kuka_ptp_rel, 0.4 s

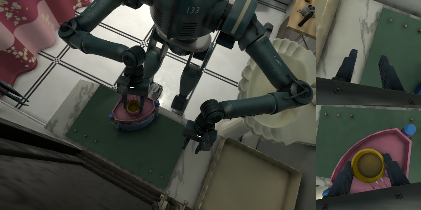R joints 77 21 -72 112 -125 95 65, 464 1 206, 47 16 -87, 32 -95 0, 53. L joints 74 62 -76 117 -121 79 61, 497 272 155, 47 4 -88, 9 -100 0, 40. Torso joints 371. Base. Camera 655 178 899, -33 -13 -94, -45 89 3

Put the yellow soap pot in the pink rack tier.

R: PTP_REL {A1 -1.04, A2 0.20, A3 -0.98, A4 0.08, A5 -1.36, A6 -0.86, A7 0.43}
R: GRIP(46.9)
